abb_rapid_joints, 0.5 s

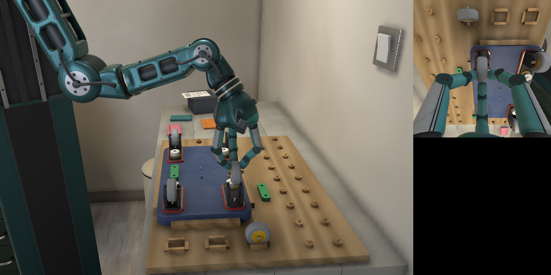R joints -52 14 93 -16 -71 -155, 376 331 955, 0 0 -100, -89 -46 0, 17, tips 0 -18 151, 15 9 151, -12 7 150. Torso joints 827. Base. Camera 922 -137 1323, -75 53 -40, 59 81 -1
MoveAbsJ [-51.9,14.3,93.4,-16.5,-71.1,-155.0], vmax, fine, tool0;
g_MoveTo 16.6;
Set_thumb [0.0,-18.1,151.0];
Set_index [15.1,8.7,151.4];
Set_middle [-12.4,7.2,150.2];
Set_torso [827.1];
Set_base [0.0,0.0,0.0];

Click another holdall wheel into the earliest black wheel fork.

MoveAbsJ [-51.9,13.5,88.4,-16.8,-65.3,-153.7], vmax, fine, tool0;
g_MoveTo 1.2;
Set_thumb [1.0,-3.1,144.0];
Set_index [0.0,-7.3,140.4];
Set_middle [-6.4,2.2,147.2];
Set_base [-0.1,0.0,0.0];
